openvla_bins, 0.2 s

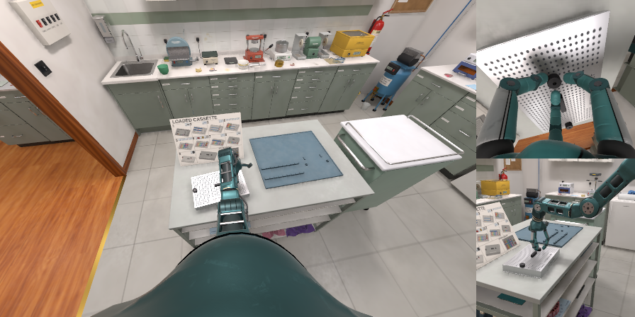R -39 123 902, -9 75 65, -47 55 -70, 31, tips 0 -24 152, 21 12 152, -21 12 153. Base. Camera 840, 0 -63 -78

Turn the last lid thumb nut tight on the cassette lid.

128 128 128 128 88 81 54 128 128 128 128 128 128 128 128 128 128 128 128
